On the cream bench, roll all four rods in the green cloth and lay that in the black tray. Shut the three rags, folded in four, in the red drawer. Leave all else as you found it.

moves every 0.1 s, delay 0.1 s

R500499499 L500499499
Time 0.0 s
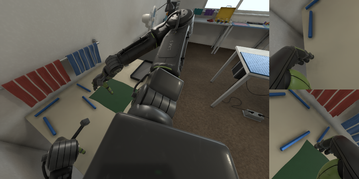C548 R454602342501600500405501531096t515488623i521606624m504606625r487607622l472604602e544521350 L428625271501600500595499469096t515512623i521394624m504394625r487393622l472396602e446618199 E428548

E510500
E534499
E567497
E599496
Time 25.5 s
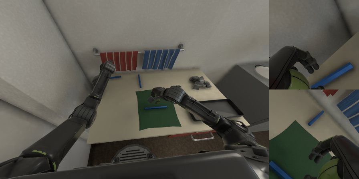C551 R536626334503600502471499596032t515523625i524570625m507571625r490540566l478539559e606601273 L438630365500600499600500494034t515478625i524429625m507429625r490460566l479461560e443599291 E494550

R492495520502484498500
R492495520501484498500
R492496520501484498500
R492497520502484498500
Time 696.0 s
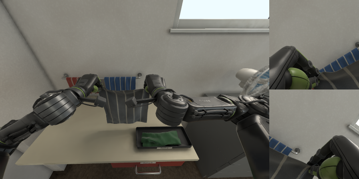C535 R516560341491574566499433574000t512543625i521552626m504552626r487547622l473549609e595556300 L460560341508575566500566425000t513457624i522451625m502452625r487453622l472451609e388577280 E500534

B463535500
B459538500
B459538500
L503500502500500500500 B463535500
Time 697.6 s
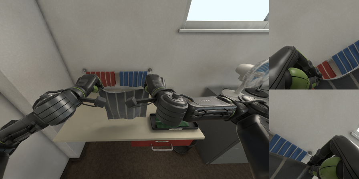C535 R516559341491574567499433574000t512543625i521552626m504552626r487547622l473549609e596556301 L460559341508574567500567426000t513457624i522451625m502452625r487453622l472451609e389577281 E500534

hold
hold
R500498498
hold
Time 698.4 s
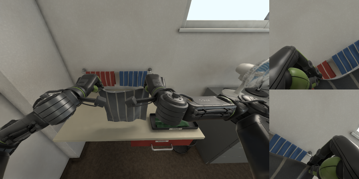C535 R516559341491574567499433574000t512543625i521552626m504552626r487547622l473549609e596556301 L460559341508574567500567426000t513457624i522451625m502452625r487453622l472451609e389577281 E500535

E500556
E500539
hold
hold
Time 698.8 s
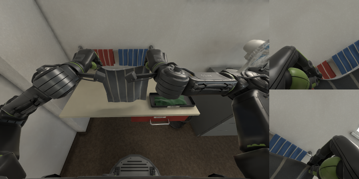C548 R516554344491574567499433574000t512543625i521552626m504552626r487547622l473549609e596551304 L460555344508574567500567426000t513457624i522451625m502452625r487453622l472451609e389572284 E500547

hold
hold
hold
hold
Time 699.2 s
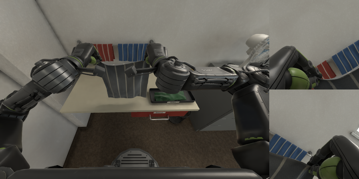C549 R516554344491574567499433574000t512543625i521552626m504552626r487547622l473549609e596550304 L460554344508574567500567426000t513457624i522451625m502452625r487453622l472451609e389571284 E500549

hold
hold
hold
hold
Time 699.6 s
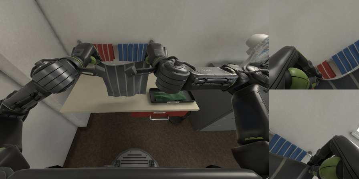C549 R516554344491574567499433574000t512543625i521552626m504552626r487547622l473549609e596550304 L460554344508574567500567426000t513457624i522451625m502452625r487453622l472451609e389571284 E500549

hold
hold
hold
hold
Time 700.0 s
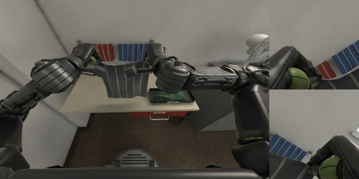C549 R516554344491574567499433574000t512543625i521552626m504552626r487547622l473549609e596550304 L460554344508574567500567426000t513457624i522451625m502452625r487453622l472451609e389571284 E500549

hold
R501503499 L500502499
R501507500 L500506500
R501511502499500500500 L500511501499500500500
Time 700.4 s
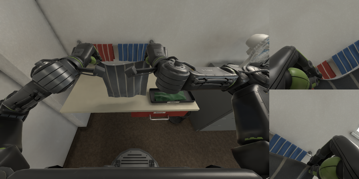C549 R516554344491574567499433574000t512543625i521552626m504552626r487547622l473549609e596551304 L460555344508574567500567426000t513457624i522451625m502452625r487453622l472451609e389572284 E500549

R501513503 L500515503498500500500
R502517505498501500500 L500517506498500500500
R502519508497501500500 L499518508498500500500
R501519510497500500500 L499518510498500500500
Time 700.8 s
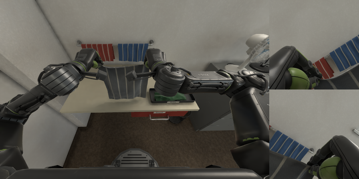C549 R517561346491575565499434575000t512543625i521552626m504552626r487547622l473549609e597555303 L460561346508576565500565424000t513457624i522451625m502452625r487453622l472451609e388575281 E500549

R501517512498500501500e503507497 L500517512497500500500
R501516514498500500500 L501515514497500500500
R501515516497500500500 L501514516498500500500
R500514517497500500500 L501514516498500500500
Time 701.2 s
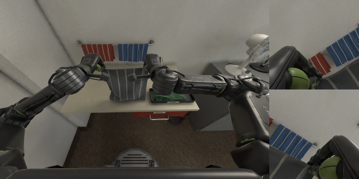C549 R517569352491578562500438578000t512543625i521552626m504552626r487547622l473549609e598559302 L460569352508578562500562421000t513457624i522451625m502452625r487453622l472451609e389578280 E500549

R500513517498500500500 L500513516497500500500
R500512516498500500500 L500512517
R501512517498500500500 L500512518498500500500
R501512518498500500500e499502501 L500512518498500500500e505502505
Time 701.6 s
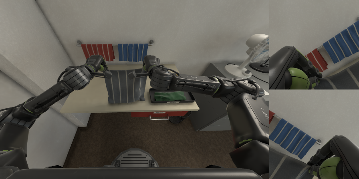C549 R517576359491580559500441581000t512543625i521552626m504552626r487547622l473549609e597562302 L460576359509581559500559419000t513457624i522451625m502452625r487453622l472451609e391581281 E500549

R500512518498500501500 L501511518498500500500e505501506
R500511518498500501500 L501511518498500500500e506502506
R501511518498500500500 L500510518
R501511518 L500511518499499500500
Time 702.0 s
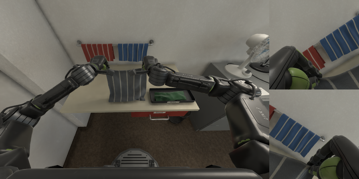C549 R517582368491582556500444583000t512543625i521552626m504552626r487547622l473549609e596563302 L460582368509583556500556417000t513457624i522451625m502452625r487453622l472451609e393581283 E500549

R500511518499500500500 L500511517498499500500
R500512518498500500500 L500511518498500500500
R500512518498500500500 L500511518
R501511518 L500511518499500500500
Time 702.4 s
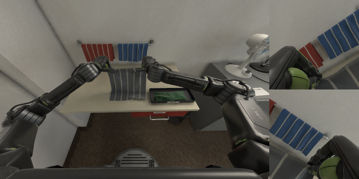C549 R517587376491584553500446584000t512543625i521552626m504553626r487547622l473549609e594565303 L460587376509584553500554416000t513457624i522451625m502452625r487453622l472451609e396583285 E500549

R501511518499500500500e493502503 L500511518498500500500
R500511518e492500504 L501511518
R501510518499500501500 L501511517499500500500
R501510516498500500500 L500510516
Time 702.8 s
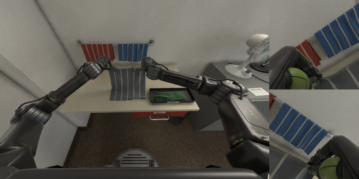C549 R517593385491585552499448585000t512543625i521552626m504553626r487547622l473549609e591566304 L460593384509585551500552414000t513457624i522451625m502452625r487453622l472451609e400584288 E500549

R500508513 L500507514499500500500
R500506509 L500505510
R501504506 L500503506
R501501503 L501501502
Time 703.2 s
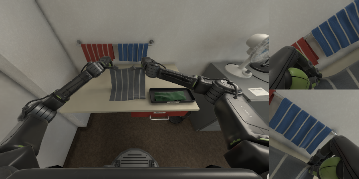C549 R517597391491586550499450586000t512543625i521552626m504553626r487547622l473549609e588567305 L460597391509586550500550413000t513457624i522451625m502452625r487453622l472451609e403584290 E500549

hold
L500499499
hold
hold
hold
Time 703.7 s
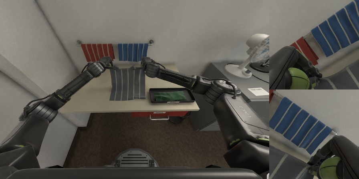C549 R517598392491586550499450586000t512543625i521552626m504553626r487547622l473549609e587567306 L460598392509586550500550414000t513457624i522451625m502452625r487453622l472451609e404585291 E500549

R500499499 L500498499
hold
L500498499
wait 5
R500499501 L500499501
R500499503 L500499504
R500498506501500501500 L501499507501500500500
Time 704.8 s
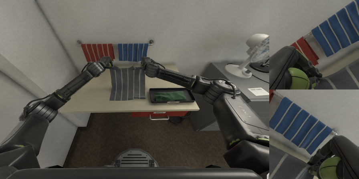C549 R516598393491586550499450586000t512543625i521552626m504553626r487547622l473549609e587567306 L459597392509586550500550414000t513457624i522451625m502452625r487453622l472451609e404584291 E500549

R501498509 L501498509502500500500
R501499512502500500500 L500498511502499500500e506497506
R500499513503500500500 L500498512502500500500
R500499512 L500499512502500500500
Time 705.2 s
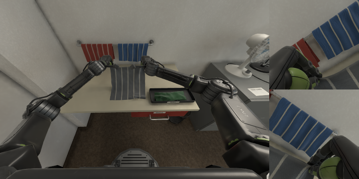C549 R516598398491585552500448585000t512543625i521552626m504553626r487547622l473549609e585568306 L459597397509585552500552415000t513457624i522451625m502452625r487453622l472451609e406584293 E500549

R501499510502500500500 L501499510502500500500
R500498507 L501499507
R501498504 L501498504501500500500
R501498502 L500499502
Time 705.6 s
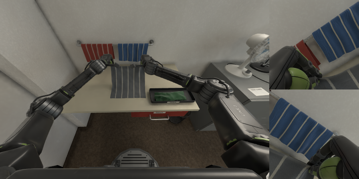C549 R516598402491584554499446584000t512543625i521552626m504553626r487547622l473549609e582568307 L460598402509584554500554416000t513457624i522451625m502452625r487453622l472451609e409583294 E500549

hold
hold
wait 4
R501501496 L500501496
R501503493 L500503493
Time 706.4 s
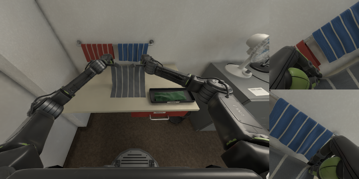C549 R516598402491584554499446584000t512543625i521552626m504553626r487547622l473549609e582568307 L460598402509584554500554416000t513457624i522451625m502452625r487453622l472451609e409583295 E500549

R501506489e504503498 L501506489
R501509486e505504497 L501509486
R501512483e506508495 L501511483
R501514481e507510494 L501513481
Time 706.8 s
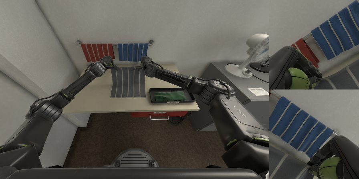C549 R517601398491584554500446584000t512543625i521552626m504553626r487547622l473549609e584570306 L460601398509584554500554416000t513457624i522451625m502452625r487453622l472451609e407586292 E500549

R502514481e507510494 L501514481
R501514480501500500500e507510494 L501514481501500501500
R501513480 L501513480
R501514480501500500500 L500513480502500500500
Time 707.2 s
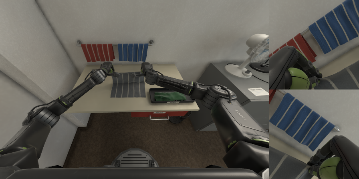C549 R517607390491583555500445584000t512543625i521552626m504553626r487547622l473549609e588574303 L460607390509583555500555416000t513457624i522451625m502452625r487453622l472451609e404591286 E500549

R500513480502500500500 L500513480
R500513480503500500500 L500514480502500500500
R500514480503500500500 L500513480503500500500e495509485
R500514480503500500500 L501514480503500500500
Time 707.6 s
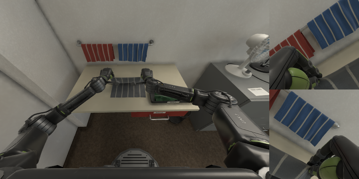C549 R517613382491582557500443582000t512543625i521552626m504553626r487547622l473549609e591579300 L460613382509582557500557418000t513457624i522451625m502452625r487453622l472451609e401596279 E500549

R501514481503501500500 L501515481503500500500
R501514481503500500500e503510493 L501515481503500500500
R500515481503500500500 L501515481504500500500
R500515481504500500500 L501515481504500501500
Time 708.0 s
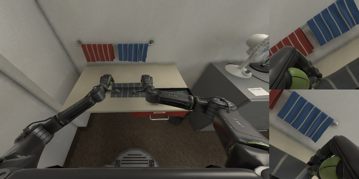C549 R517620374491579561500439579000t512543625i521552626m504552626r487547622l473549609e592585296 L460620374509579561500561421000t513457624i522451625m502452625r487453622l472451609e400601272 E500549

R500516480505500500500 L501515481505500501500
R500515481505500500500 L500514481505500500500
R501513483505500500500 L501513482505500500500e500509482
R501511485505500500500 L500512485505500500500
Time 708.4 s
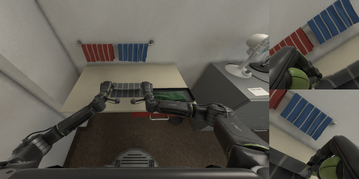C549 R517627366491575566500434575000t512543625i521552626m504552626r487547622l473549609e593591292 L460626366509574566500566425000t513457624i522451625m502452625r487453622l472451609e400607263 E500549

R501509488504500500500 L500509489503500500500
R500506492 L501506492502500500500
R500503496501500500500 L501502496
hold
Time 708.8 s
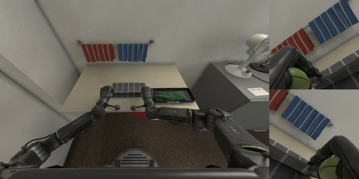C549 R517631361491571570500430571000t512543625i521552626m504552626r487547622l473549609e593595289 L460631361509571570500570429000t513457624i522451625m502452625r487453622l472451609e400609257 E500549

hold
hold
hold
R501502496e500499501 L500503495
R501507492 L500507492
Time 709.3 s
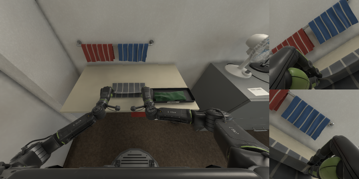C549 R517631361491570570500429571000t512543625i521552626m504552626r487547622l473549609e593595288 L460631361509571570500570429000t513457624i522451625m502452625r487453622l472451609e400609257 E500549

R501509490 L500509490
R501508491 L500508491
R501505494 L501504494
hold
